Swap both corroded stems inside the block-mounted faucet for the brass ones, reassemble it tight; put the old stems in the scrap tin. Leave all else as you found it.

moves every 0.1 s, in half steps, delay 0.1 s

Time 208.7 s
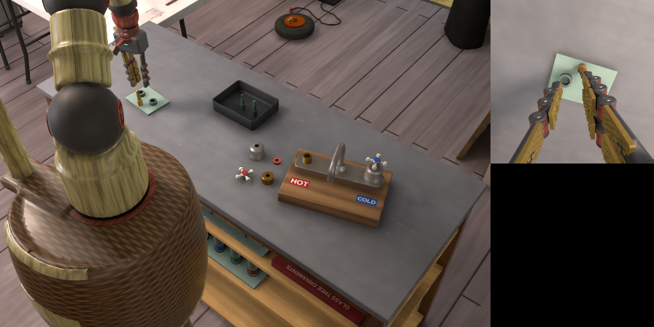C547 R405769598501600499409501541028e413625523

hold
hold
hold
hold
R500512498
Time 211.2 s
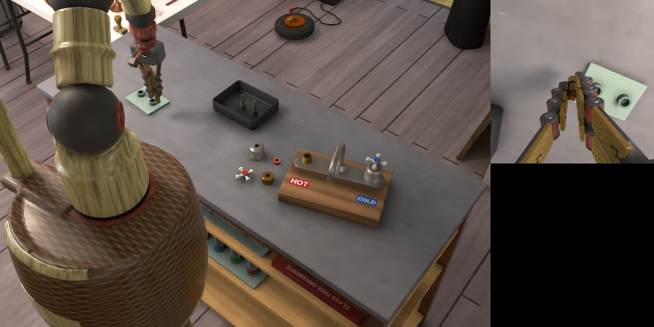C547 R426769584499600501406499534009e428615518

R616476426498490498500
R616478426498490498500
R616478426500490500500
R616480424500490500500
R618480426498490498500
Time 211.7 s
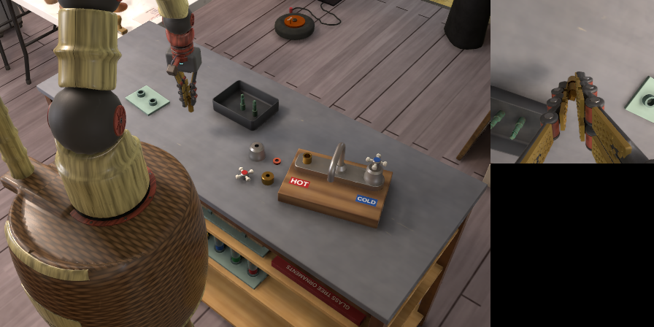C547 R455764565499600501403499526009e446604508

R618484424498490498500
R616484426498490498500
R616486426498490498500
R618486426498490498500
R618488426500490498500
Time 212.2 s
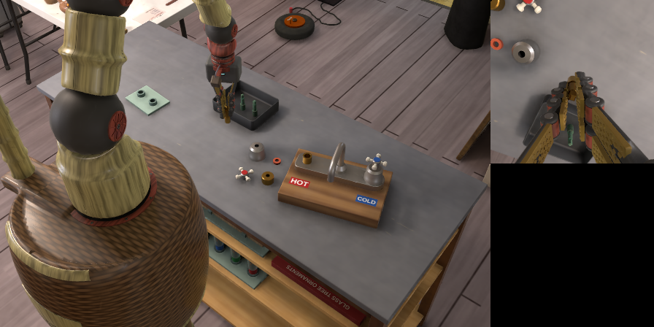C547 R484761546499600500402499517009e464600497

R618488424500490498500
R618490424498492498500
R618492426498492498500
R618494426498492498500
R616498426498492498500
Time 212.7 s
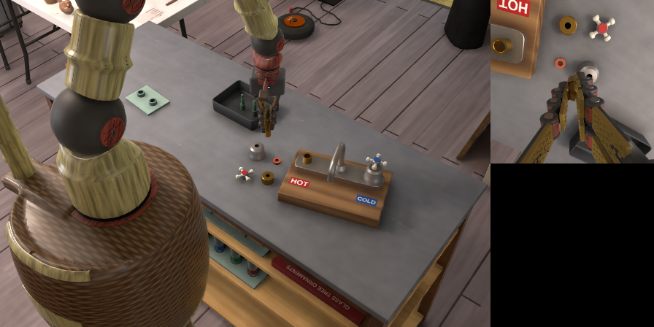C547 R514759527499600501400499510009e481599485

R609502431498494498500
R583508447
R554510465500498498500
R524508485
R507502495
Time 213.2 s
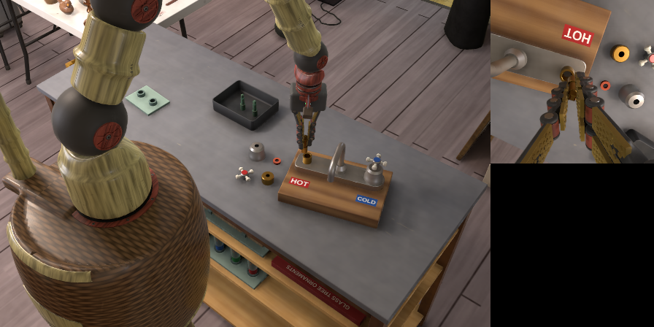C547 R535761514500600501400500506009e492602478

R498496500498500500500
hold
hold
hold
hold
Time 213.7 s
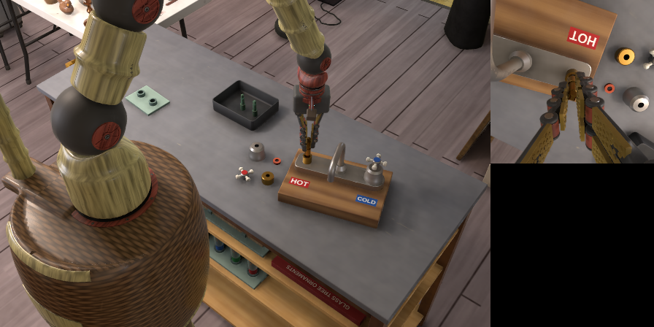C547 R535762514500600500400500506009e492602478

hold
R496496501
hold
R496496501
hold
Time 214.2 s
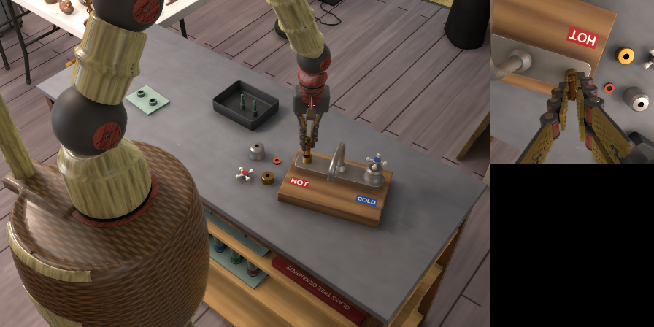C547 R535762514500600500400500506009e492603478

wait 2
R498500498
R500504498
R500506498
R500506498
R498508498
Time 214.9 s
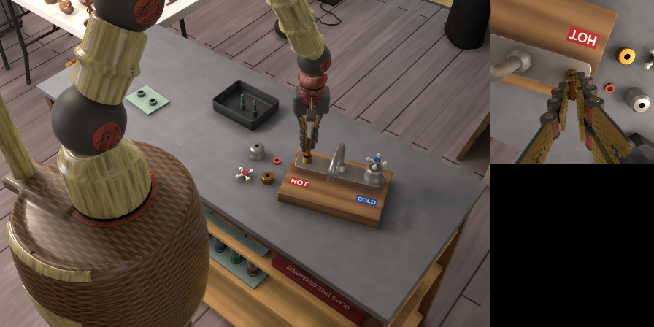C547 R535763514500600500400500506009e493604479

R496508497
R496508497
R496510497
R496514497
R496516497
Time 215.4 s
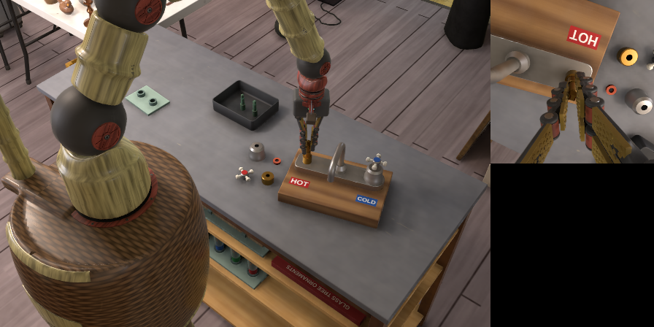C547 R535765514500600500400500506009e493605479

R496518497
R496520497
R496522497
R495522495
R495522495
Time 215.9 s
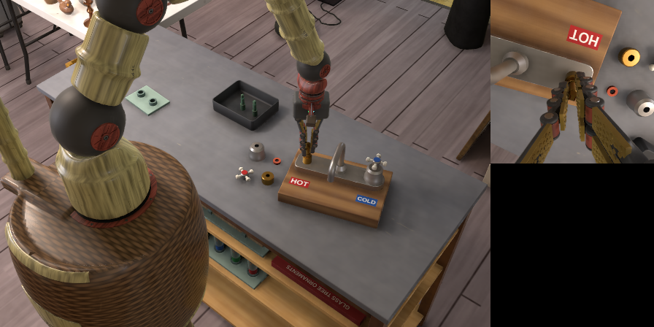C547 R535768514500600500400500506009e494608480

R495520495
R497520495
R497520495
R495522495
R495522495500500500500
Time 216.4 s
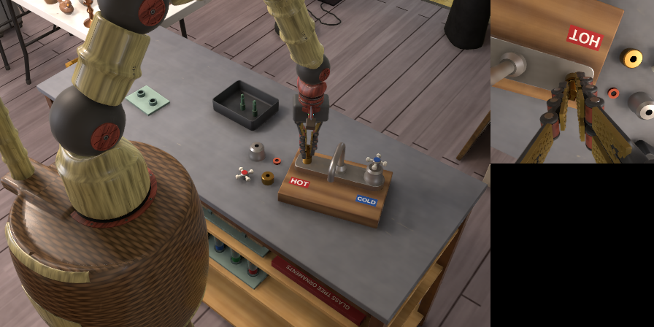C547 R535769514500600500400500506009e495609480

hold
hold
R496512497
R498504498500500500519
R498500498
hold
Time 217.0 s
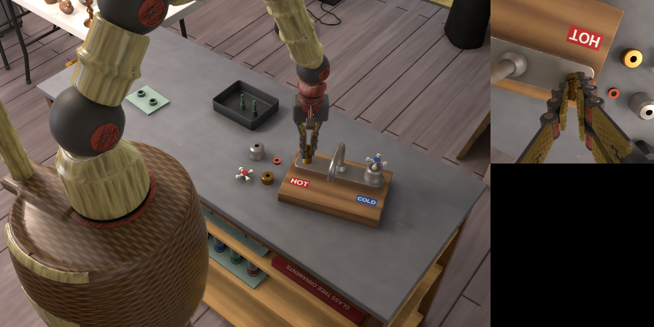C547 R535769514500600500400500506009e495609481

hold
R498498498
hold
hold
hold
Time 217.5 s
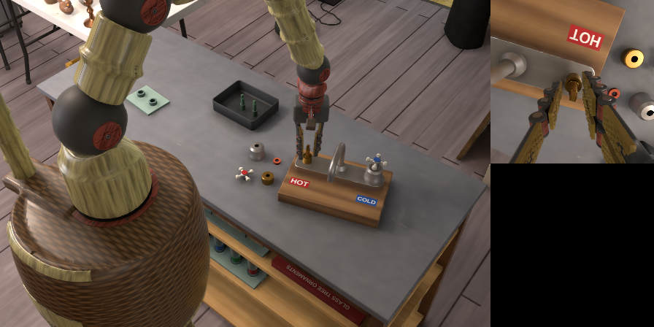C547 R535770514500600500400500506028e495609480

hold
R498474500
R498452500
R496430501500498500500
R485432504500492500510
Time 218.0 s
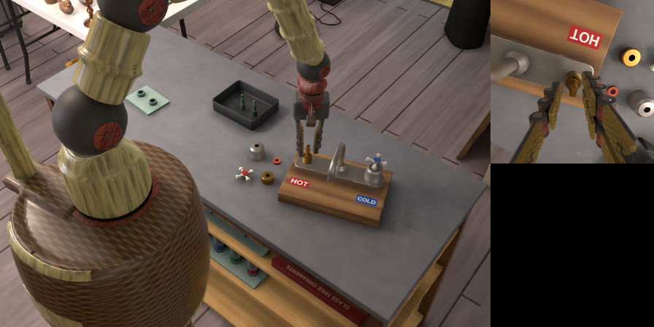C547 R535764514500600500400500506028e492603478

R455456528500472500500
R424494549500450500500
R410544560498432500500
R419578557500422500500
R440602540500422502500
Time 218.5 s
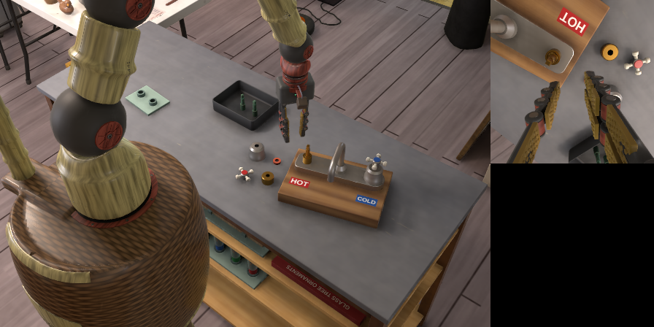C547 R521762524501600499405500468038e484604487

R462606525502430500500
R481590507502450500500
R492562499502470500500
R500528498
hold
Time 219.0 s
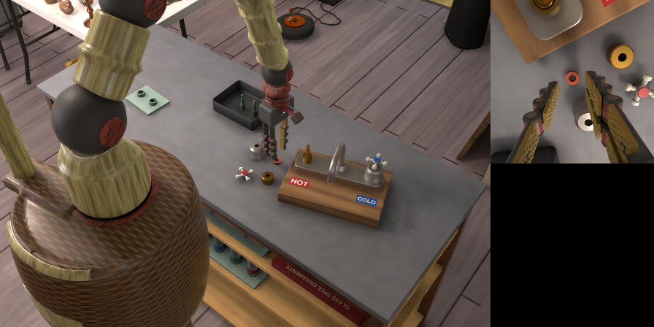C547 R514783529500600499428499430038e485618495

hold
hold
hold
hold
hold
R502496498
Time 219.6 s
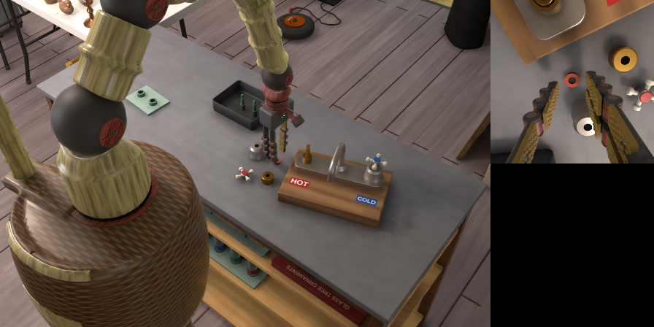C547 R514784529500600500429500430038e486619495

hold
hold
hold
R498514498
R499530496
R499536496
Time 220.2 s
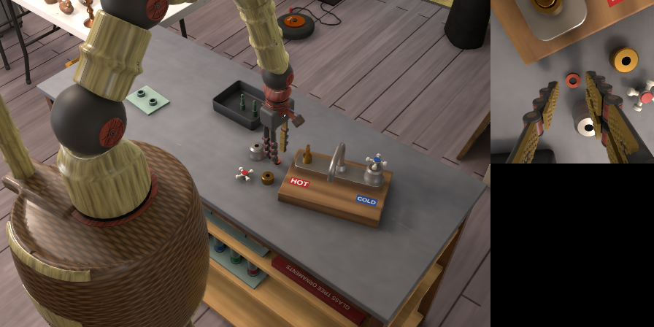C547 R514786529500600500429500430038e486622496

R500526498500500500479
R500514498
hold
R498498498
hold
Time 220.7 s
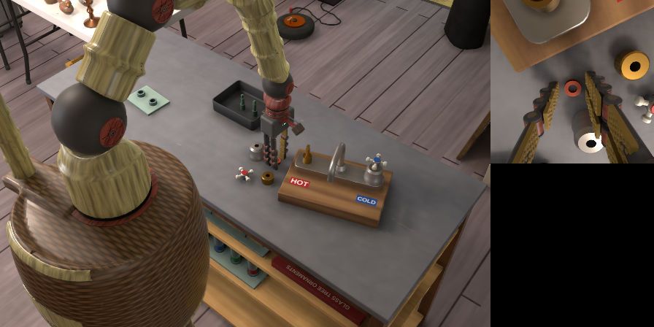C547 R514792529500600500429500430032e487626496

hold
hold
R500474498500506500500
R503444496500514500494
R511406494502528500500
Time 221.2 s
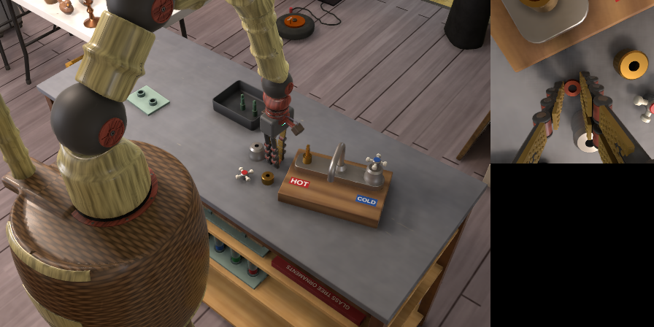C547 R514789529500600500427500432022e486622495

R519382483500544500500
R536372473500556500500
R552378461498562502500
R574406448500560502500
R586438440498552502500
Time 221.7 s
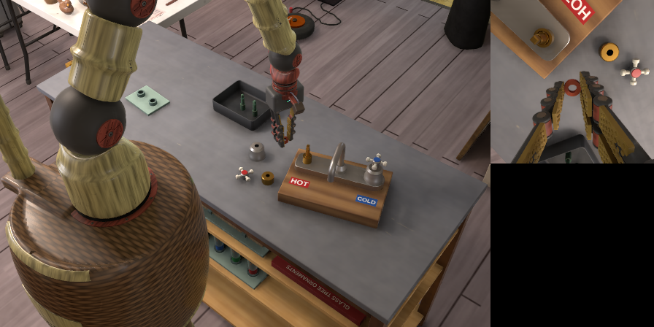C547 R523761523500600501405500468022e486600482

R570482450498536502500
R545512468498522500500
R516522484498510498500
hold
hold
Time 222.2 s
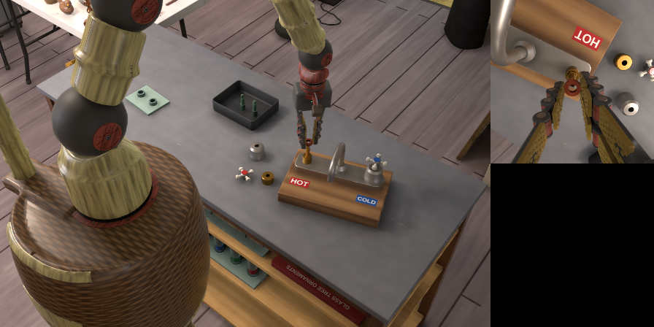C547 R536759514500600500400500491022e492601478

hold
hold
hold
hold
R500502500500496500500
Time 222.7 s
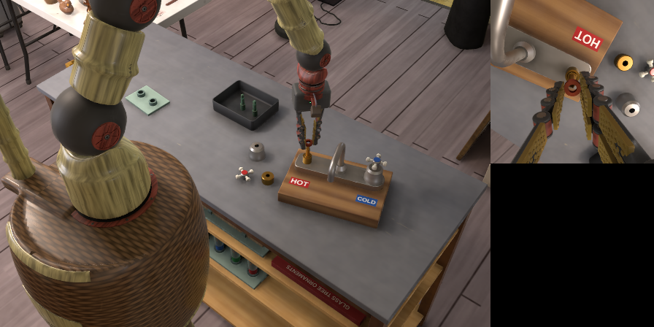C547 R535759514500600500400500491022e491601478

R500506500500490500500
R498508500500478500500
R498506500500468500500
R498506500500462500500
R498508500500462500500
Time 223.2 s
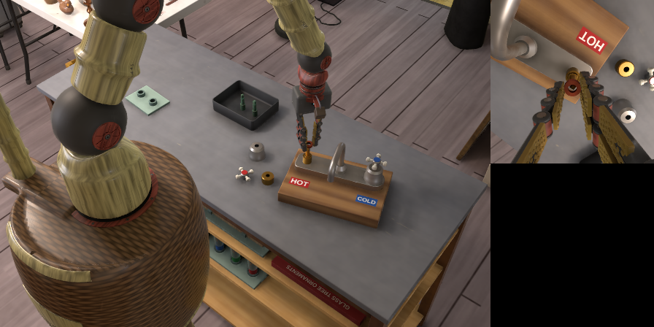C547 R535761514500600500403500474022e492603478

R498510498502462500500
R498512498502462498500
R498512498500460498500
R498512498500460500500
R498512498500462500500
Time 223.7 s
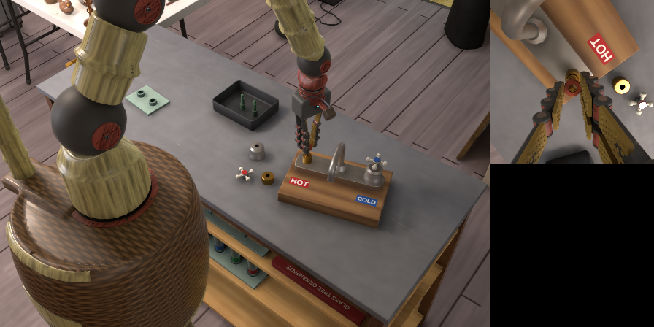C547 R535764514500600500418500443022e493605479

R498512498500462500500
R498510498500462498500
R498510498500462500500
R498510498500464500500
R498512498500464500500
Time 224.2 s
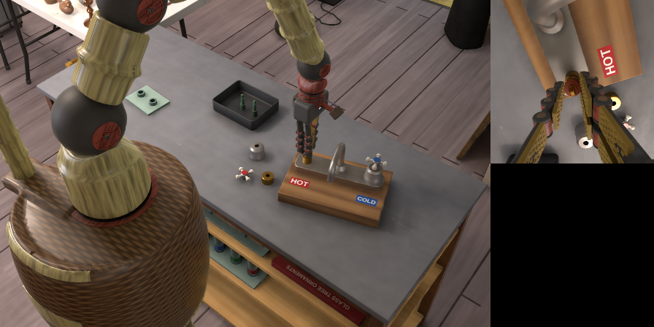C547 R535767514499600500441500419022e494607480

R498512498500464498500
R498512498500464498500
R498510498500464500500
R499510496500464500500
R499510496500464500500
